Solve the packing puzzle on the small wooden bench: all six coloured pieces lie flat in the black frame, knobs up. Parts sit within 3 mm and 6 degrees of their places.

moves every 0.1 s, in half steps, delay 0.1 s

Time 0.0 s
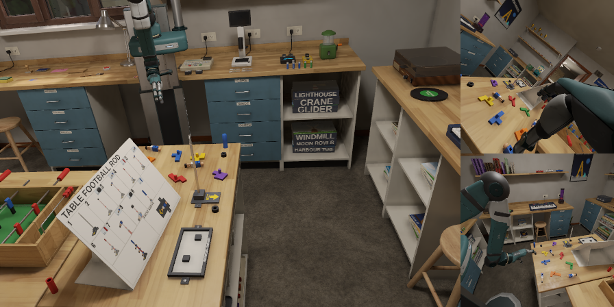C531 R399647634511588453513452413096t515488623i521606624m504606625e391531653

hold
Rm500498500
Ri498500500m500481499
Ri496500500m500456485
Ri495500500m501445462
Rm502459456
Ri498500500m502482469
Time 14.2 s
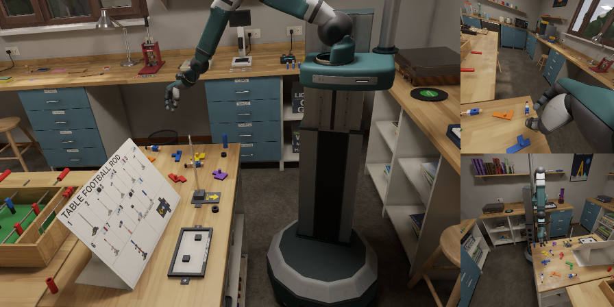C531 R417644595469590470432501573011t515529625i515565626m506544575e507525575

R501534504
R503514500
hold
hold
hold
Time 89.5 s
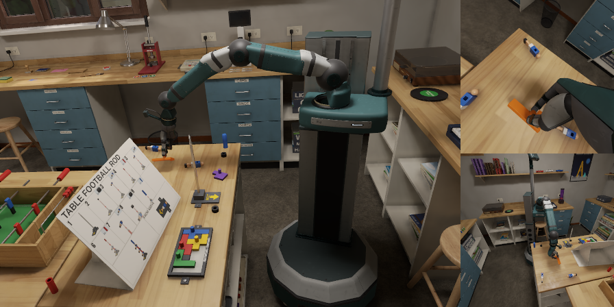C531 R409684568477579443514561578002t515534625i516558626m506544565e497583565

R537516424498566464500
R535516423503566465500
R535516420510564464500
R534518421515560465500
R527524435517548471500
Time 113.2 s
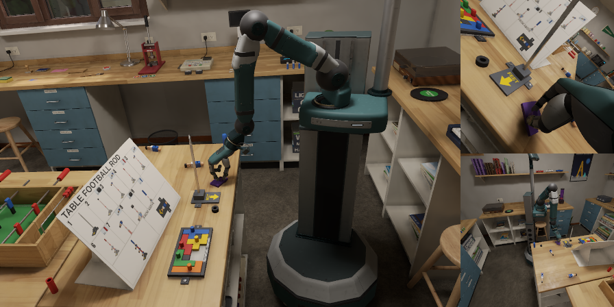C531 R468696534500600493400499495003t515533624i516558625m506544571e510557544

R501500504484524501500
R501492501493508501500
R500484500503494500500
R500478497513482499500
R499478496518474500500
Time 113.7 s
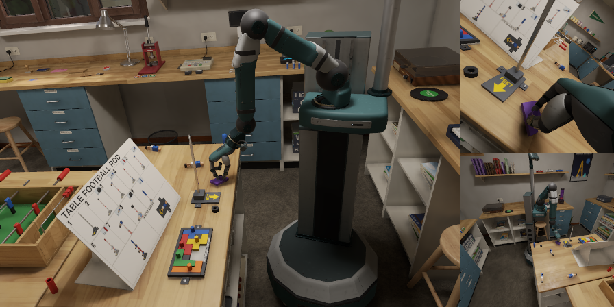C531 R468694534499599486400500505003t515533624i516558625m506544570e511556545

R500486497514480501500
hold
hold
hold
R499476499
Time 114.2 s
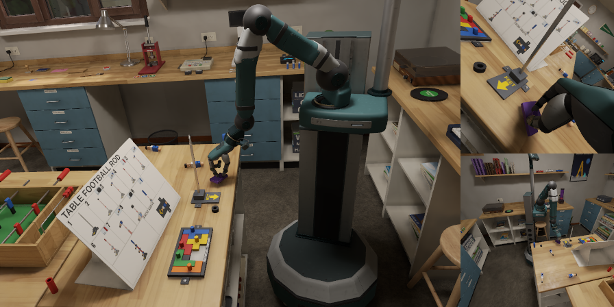C531 R468692534500600494400500494003t515533624i516558625m506544570e513553545

R498452491500498500500
R495440456500490500500
R489444416500480500500
R482466384499474501500
R481488366499472501500t501503499i500499500m500500499
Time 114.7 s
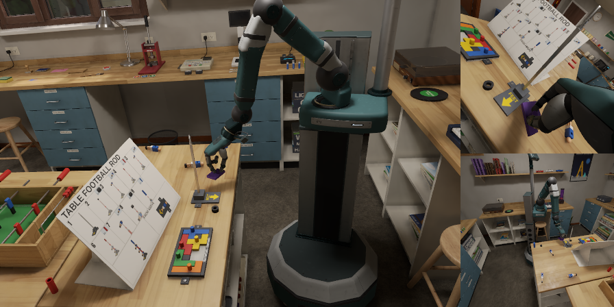C531 R466680522500600494401499484003t515533624i516558625m506544570e521545541

R483502362499472501500
R482502357497474503500
R483502356497476503500
R483502356497476503500
R485504358497478503500
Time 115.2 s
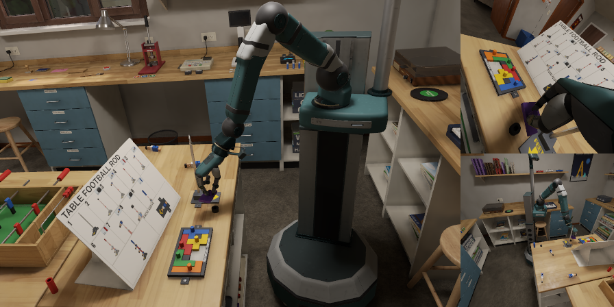C531 R460680487500600493408498461003t515534624i516559625m506544569e522549526

R483504359497480503500
R483504359497482503500
R483506362497482503500
R485520373499484501500
R489536392497488500500
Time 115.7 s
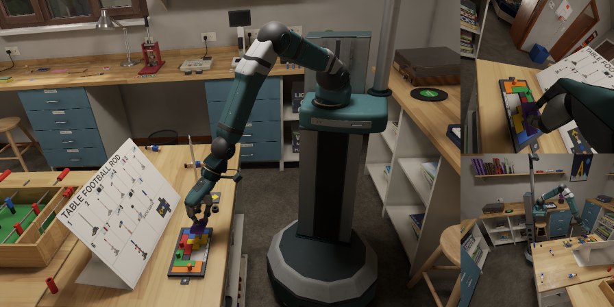C531 R455681451500600492416496445003t515534624i516559625m506544569e522560510

R494546433i500497499
R497546473
R500530494497500503500
hold
hold
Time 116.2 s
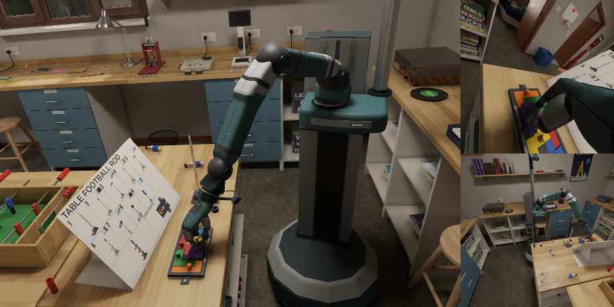C531 R454690439500600491419495442003t515534624i516558625m506544569e519573502

R500502500
hold
hold
hold
R499502499512492495500
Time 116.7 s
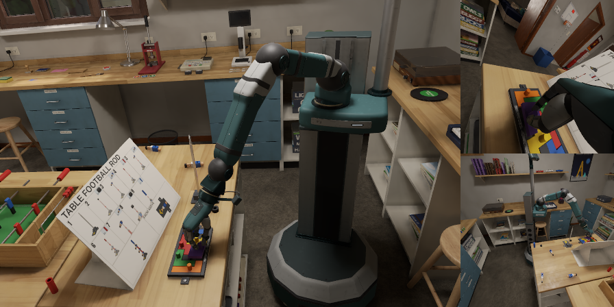C531 R454690439500600490419494442003t515534624i516558625m506544569e519574502

R497504497520486493500
R499504499516488494500
R500504500
R501504501
R500504500
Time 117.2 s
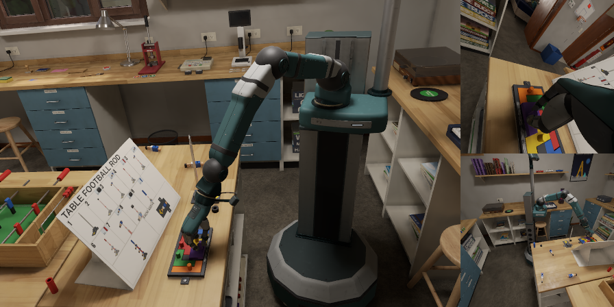C531 R454691439504600501423504436003t515534624i516558625m506544569e519576501

R500506497
R499506496
R497506497499502499500
R499504499
R500504500497502500500
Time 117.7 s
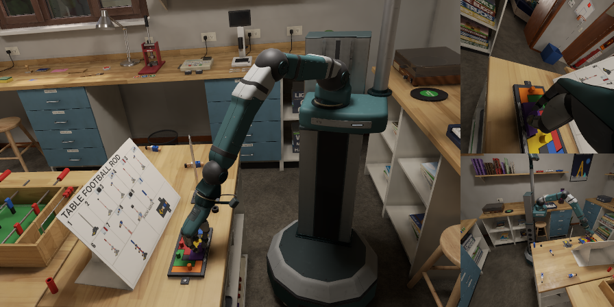C531 R454693439505600500422504437003t515534624i516558625m506544569e518577501

R501504501
R503506503497498506500
R504506504495496510500
R503506503
R501508501
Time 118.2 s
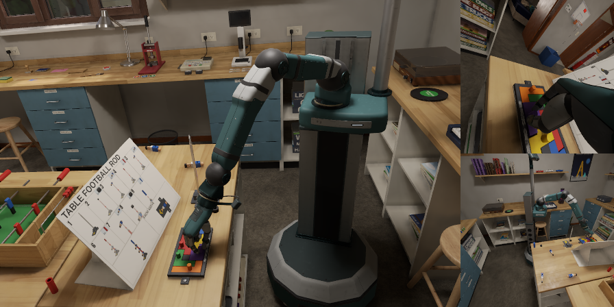C531 R454694439501600497423499436003t515534624i516558625m506544569e518577501

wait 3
Rt500502500
Rt500501500i500499500
Rt500499500i500501500
Rt500497500i500503500
Rt500496500i500504500
hold
Rt500499500i499504500m500500502
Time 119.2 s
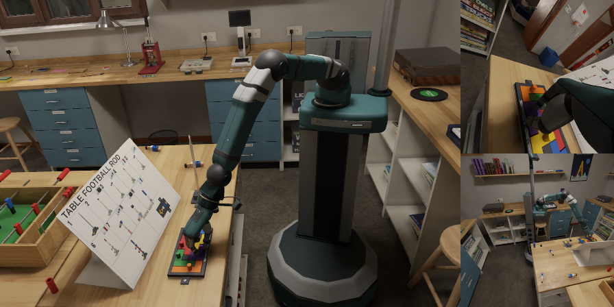C531 R454695439500600497423499436006t515531624i516560625m506544569e518578501

Rt500499500
Rm500500502
Rm500500502
R501496501t500494500i500507500m500500502
R504478504t500493500m500500502
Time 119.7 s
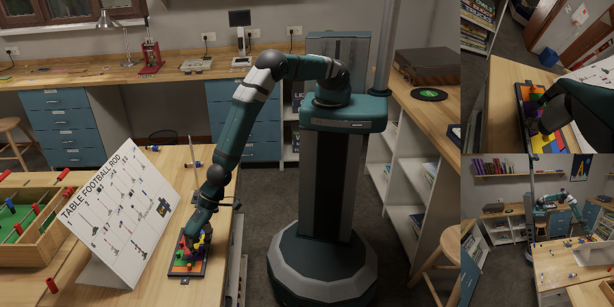C531 R454695439500600497423499436010t515529624i515564625m507544572e518578501

R511456509
R530432527m500500501
R547418544
R557414554
R558420555m500500501
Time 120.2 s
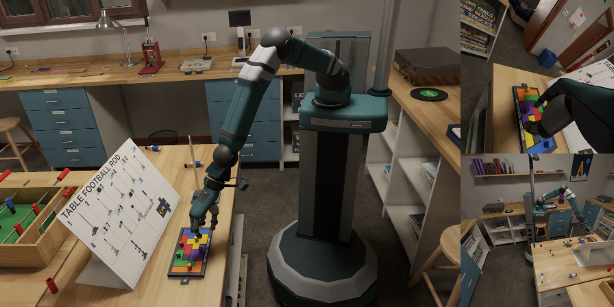C531 R461680446500600497423498436020t515523624i515571625m507544574e523564505

R549436545
R534454531
R518476516
hold
R500500500
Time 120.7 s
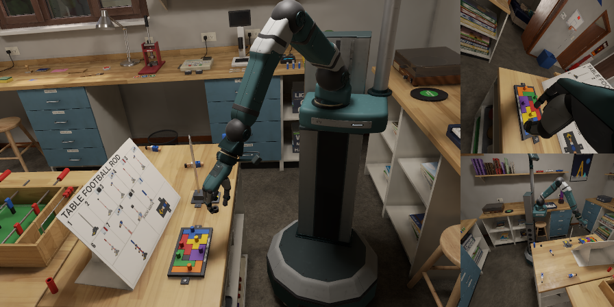C531 R471667455500600497423498436020t515522624i515571625m507544574e532547514

hold
hold
hold
R500500500
hold
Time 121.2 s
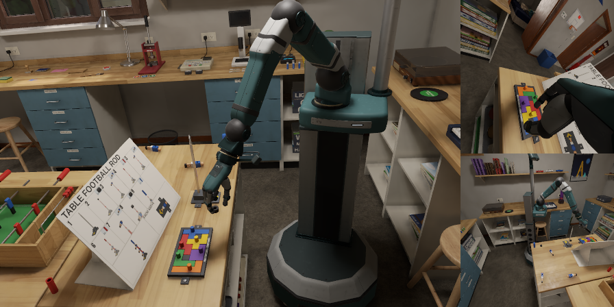C531 R471668455500600497423499436020t515522624i515571625m507544574e532547514

hold
hold
hold
hold
hold
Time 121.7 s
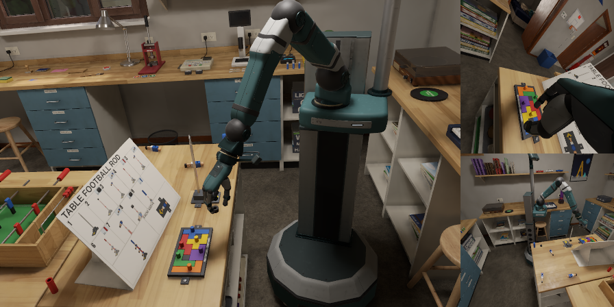C531 R471668455500600497423499436020t515522624i515571625m507544574e532547514

done
